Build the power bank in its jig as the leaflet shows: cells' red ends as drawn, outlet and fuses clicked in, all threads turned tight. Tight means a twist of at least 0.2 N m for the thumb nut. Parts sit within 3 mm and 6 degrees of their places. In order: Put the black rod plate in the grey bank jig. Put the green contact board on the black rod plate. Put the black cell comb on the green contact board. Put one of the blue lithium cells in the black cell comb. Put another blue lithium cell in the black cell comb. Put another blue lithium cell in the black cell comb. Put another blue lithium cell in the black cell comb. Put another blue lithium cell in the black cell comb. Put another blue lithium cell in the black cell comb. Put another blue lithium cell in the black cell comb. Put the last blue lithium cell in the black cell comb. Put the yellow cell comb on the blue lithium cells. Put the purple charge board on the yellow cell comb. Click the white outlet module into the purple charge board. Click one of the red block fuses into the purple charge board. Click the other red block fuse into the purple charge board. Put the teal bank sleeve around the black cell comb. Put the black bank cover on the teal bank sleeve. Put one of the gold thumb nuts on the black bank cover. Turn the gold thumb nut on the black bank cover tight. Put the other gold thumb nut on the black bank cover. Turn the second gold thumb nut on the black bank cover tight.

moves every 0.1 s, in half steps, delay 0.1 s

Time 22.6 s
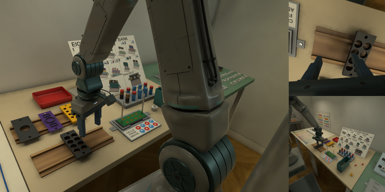C529 R464609378501600500451501413065e504480343

R464498461500536500500
R466498465498534500500
R471498469498530502500
R482500482500518500500
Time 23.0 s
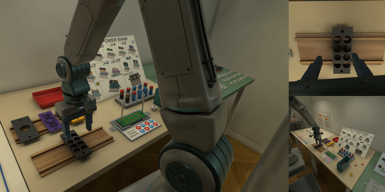C529 R457609370501600500431501428065e500480339

R495500492500506500500
hold
hold
R500520500
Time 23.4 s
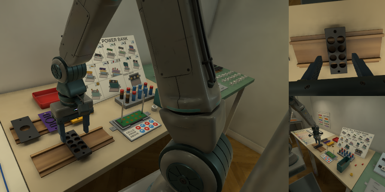C529 R456609369501600500427500432065e499480338

R500538500
R500546500
R500538500
R500524500
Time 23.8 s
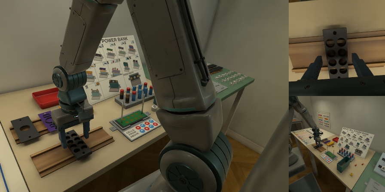C529 R456616368501600499427500431065e495482341

hold
hold
R502498500500500500460
R500500500500500500460
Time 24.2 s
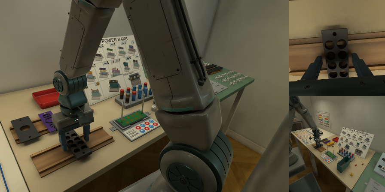C529 R456618368501600500427500431065e493484342

R500500500500500500460
R500500500500500500490
R500500500500500500490
R500500500500500500490
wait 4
R500478500
R502454502500498500500
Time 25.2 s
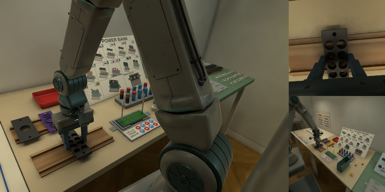C529 R456618368501600499427500431049e493484342

R511440511500490500500
R520444520500480500500
R527454529500470500500
R534464535500464500500
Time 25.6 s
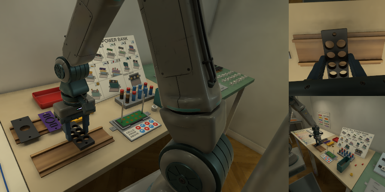C529 R458608371501600500432500426049e501479339

R538470540500462500500
R538472540500460500500
R538470538500460498500
R538470538500460498500
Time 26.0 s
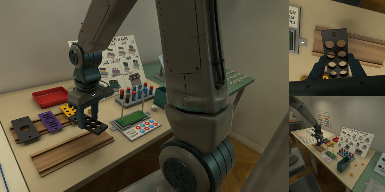C529 R465601378500600499454500411049e509477338

R538470540500462500500
R538472540500462500500
R538472538500460500500
R536472539500460500500
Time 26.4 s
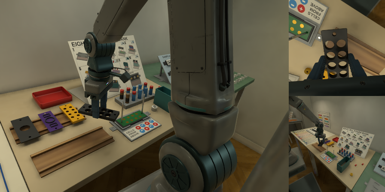C529 R473595386501600499481499402049e515475338

R536470541502460500500
R538474540502462498500
R538478540500462498500
R538484540500460500500
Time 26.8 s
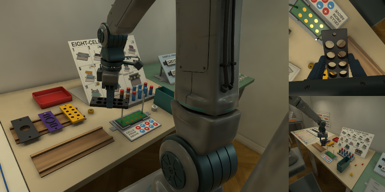C529 R481589394501600500509500400049e518475337

R540490540500460500500
R540494542500462500500
R541500544500462500500
R543504544500460500500
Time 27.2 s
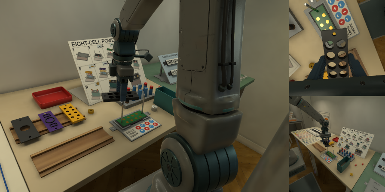C529 R489586402501600499536499407049e520475340

R543508544502460500500
R540510542502462500500
R532516533500470500500
R523522524500480500500
